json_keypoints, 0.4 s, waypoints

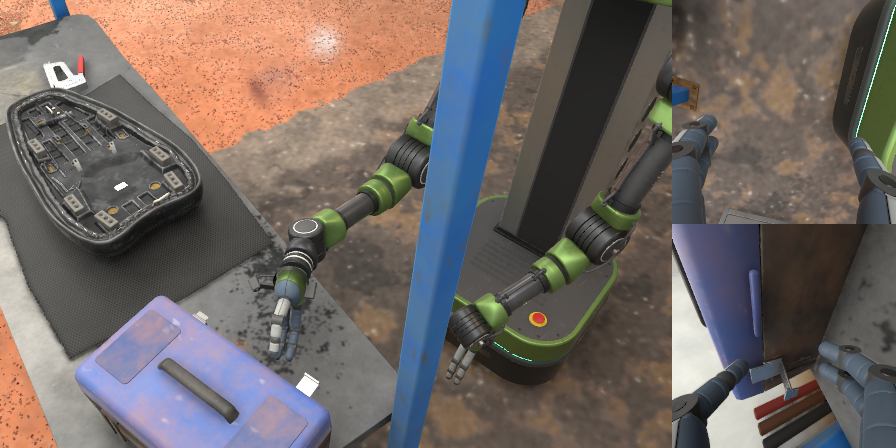R 850 -128 704, 77 45 -45, -40 -21 -89, 70, tips 0 -44 145, 12 43 147, -12 43 147. L 410 69 322, 0 0 -100, -100 0 0, 126, tips 0 75 145, 12 -74 147, -12 -74 147. Camera 1211 328 1679, -50 -44 -74, -66 75 0
{"right": {"points": [757.8, -181.7, 757.5, 868.3, -118.3, 743.7, 832.6, -136.9, 663.5], "thumb": [0.0, -44.1, 145.1], "index": [11.5, 42.8, 146.8], "middle": [-11.5, 42.8, 146.7]}, "left": {"points": [409.8, 68.6, 441.7, 336.5, 68.8, 321.8, 482.6, 68.7, 321.5], "thumb": [0.0, 75.2, 145.4], "index": [11.5, -74.1, 146.5], "middle": [-11.5, -74.1, 146.5]}}

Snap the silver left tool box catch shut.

{"right": {"points": [759.0, -116.3, 746.7, 866.5, -46.5, 747.8, 839.9, -62.2, 663.4], "thumb": [0.0, -43.3, 144.9], "index": [11.5, 43.1, 146.8], "middle": [-11.5, 43.2, 146.8]}, "left": {"points": [409.3, 68.6, 441.8, 336.2, 68.7, 321.8, 482.3, 68.6, 321.7]}}
